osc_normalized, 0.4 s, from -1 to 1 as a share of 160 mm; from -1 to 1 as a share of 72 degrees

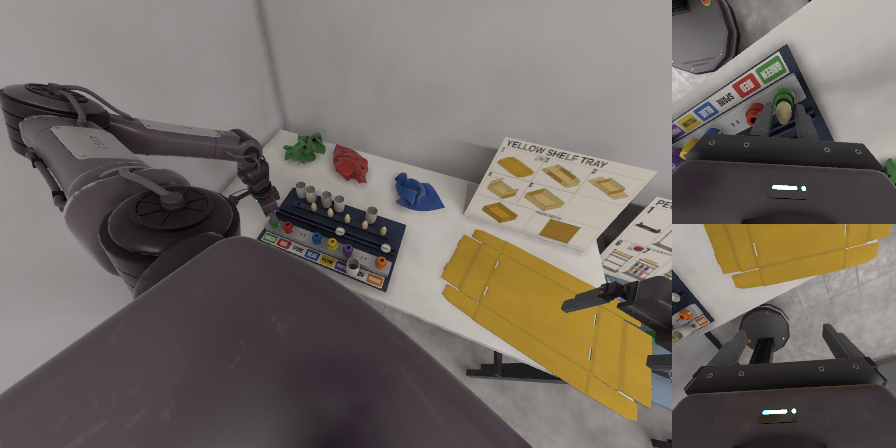R 452 -238 1140, 0 0 -100, 0 -100 0, 110. L 274 527 898, 0 0 -100, 25 97 0, 31. Base. Head 44 57. Camera 105 50 1542, 39 38 -84, 69 -72 0

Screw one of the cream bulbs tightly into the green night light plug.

[0.000, 0.000, 0.000, 0.000, 0.000, 0.000, -1.00, 0.001, 0.001, 0.001, -0.002, 0.000, 0.702, 0.43, 0.000, 0.000, 0.000, 0.000, 0.000]
